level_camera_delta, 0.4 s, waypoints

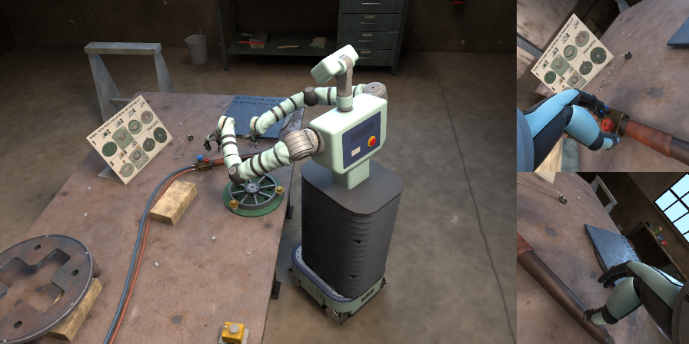R -106 1261 1630, 1 100 0, -24 0 97, 50, tips 12 8 104, 20 70 106, 5 71 105. L -310 1244 1574, 1 100 0, 94 -1 -33, 38, tips 13 -14 104, 20 -64 105, 5 -65 105. Base. Camera 1361, -4 67 74, 100 7 0

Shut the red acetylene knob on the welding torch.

R500500500500500500501t500500500i500500500m500500500 L473495487499450501501t500500500i500500500m500500500 B500500500
